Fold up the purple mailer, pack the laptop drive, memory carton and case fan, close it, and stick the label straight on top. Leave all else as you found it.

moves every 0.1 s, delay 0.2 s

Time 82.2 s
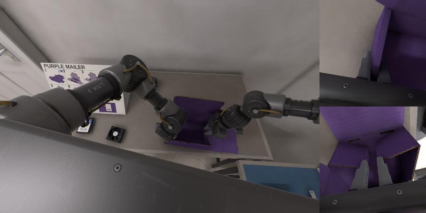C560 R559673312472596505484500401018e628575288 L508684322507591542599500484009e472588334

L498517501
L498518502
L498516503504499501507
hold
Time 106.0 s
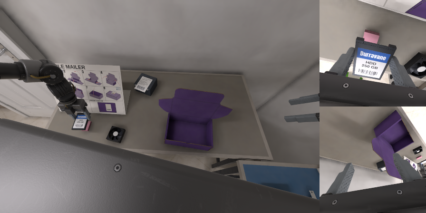C560 R611605308454585528438493422079e657546228 L392667330500598480600500499070e360560311

L562498494499473500500
L564500493500472500500e523509525
L564499493500472499500e526508526
L564499493500472499500
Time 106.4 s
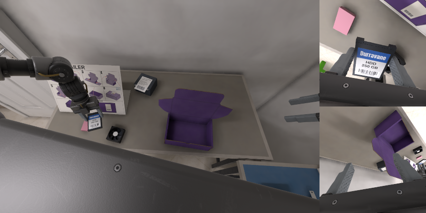C560 R611606308454585528438493422079e657546227 L414664328506598481595500532070e364561316

L563499494500472499500
L563500494500471500500
L564500494500471500500
L563499494500472499500
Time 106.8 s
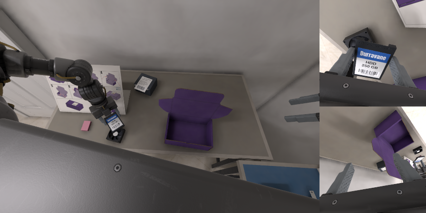C560 R611605308454585528438493422079e657546228 L438664325513598485577500564070e375565326

L563499493500472499500e548512526
L563499494500472499500
L563499494499474500500
L562499494499478500500
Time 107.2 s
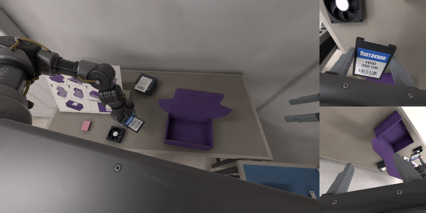C560 R611605308455585528438493422079e657546228 L463664323518598491547499588070e391571336

L562500494500482500500
L562500493500488500500
L562499493500493500500e567504508
L562499493e566501504
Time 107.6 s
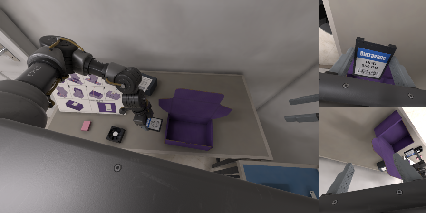C560 R611605308455585528438493422079e657546227 L487664320520598496521500598070e415576344

L563499494
L562499493
L561500493
L557504494
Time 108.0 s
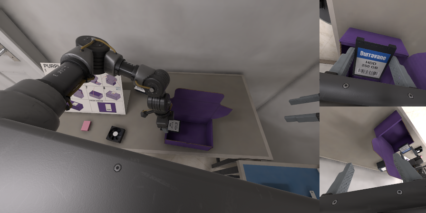C560 R611605308455585528438493422079e657546228 L511664318520598496517500599070e441577346

L549508495
L531506497501499499500
L513503498
hold
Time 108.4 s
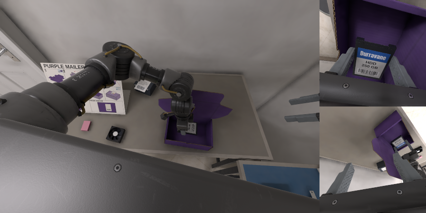C560 R611605308454585528438493422079e656546228 L532666316520598496517500599070e462580341

hold
hold
hold
L500518500e500508497
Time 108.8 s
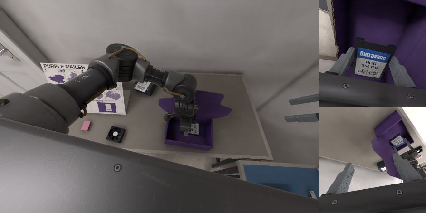C560 R611605308454585528438493422079e657546228 L533666315520598497516500599070e466580340

L500536500
L499548500
L499546501
L499533500
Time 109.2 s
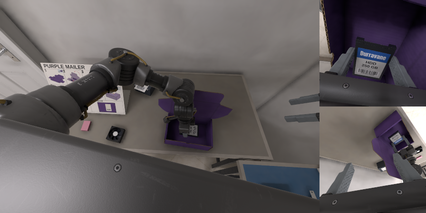C560 R611606308454584528438493422079e656546228 L533675315520598497516500599070e466584339

L500519499
L501507500
L500504500500500500518
hold
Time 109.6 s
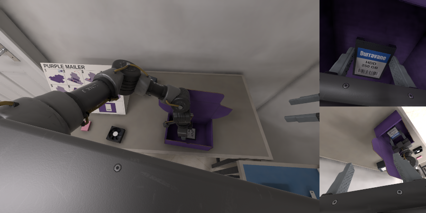C560 R611605308454585528438493422079e657546227 L533687315520598497516500599070e466592334

hold
hold
L500500500
hold
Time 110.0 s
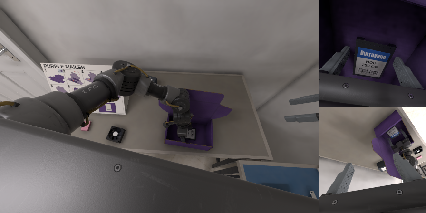C560 R611605308454585528438493422079e657546228 L533687315520598497516500599088e466593334

hold
L499478500
L499456500e499472514
L499442500e499461518
L495445500500500501505e500463515
L481458501502500502500
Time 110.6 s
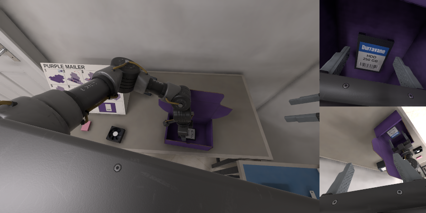C560 R611605308454584528438493422079e657546227 L533680315521598497516499599088e465589336

L464474503504501504511
L449489504505501506500e476484512
L441495505505500507505e477478512
L438498506506500508500e477479511
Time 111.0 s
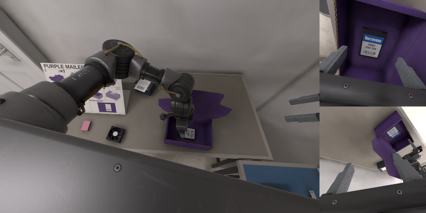C560 R611606308454584528438493422079e656546228 L527663316519598500516497599099e461577342

L438498505506500507504e475482509
L439498503505501505500e472480509
L440499502503501503500e466483507
L441500500501501501500
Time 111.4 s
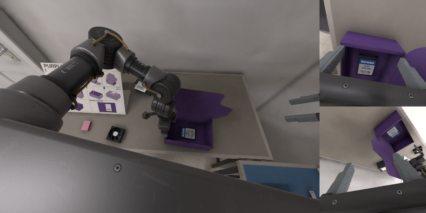C560 R611605308454584528438493422079e657546228 L504662318510599508517491598108e452570346

L441500498499502498500
L441500496497502494500
L442501495495503491500
L443502493493503489500
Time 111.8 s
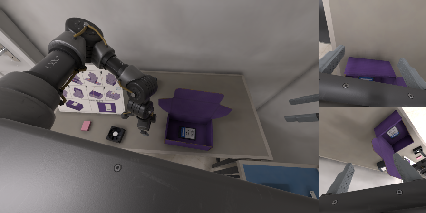C560 R611605308454584528438493422079e656546228 L482661318509599510519488597108e434566348

L443501493493503488500
L444501492493503488500e395495440
L445501493493503488500
L447503493493503489500
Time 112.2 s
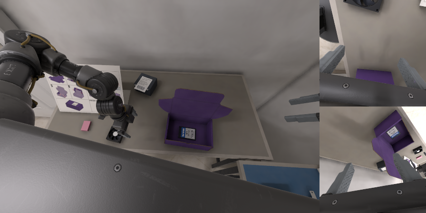C560 R611605308454584528438493422079e657546227 L460662316522598501521494597108e392569337

L452508494494502489500
L467523496496501492500
L481536498498501496500
L494530499
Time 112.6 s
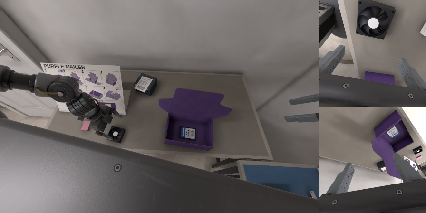C560 R611605308454584528438493422079e657546228 L440663313536593492524499597108e362566313

L499514501
hold
hold
hold
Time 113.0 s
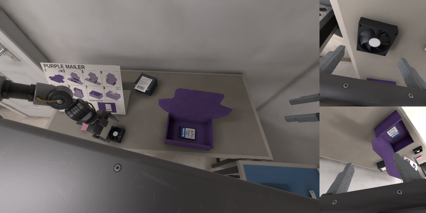C560 R611605307454585528438493422079e657546227 L435673313539591490525500597108e361570310

hold
L500500500
B500500503
B501500509
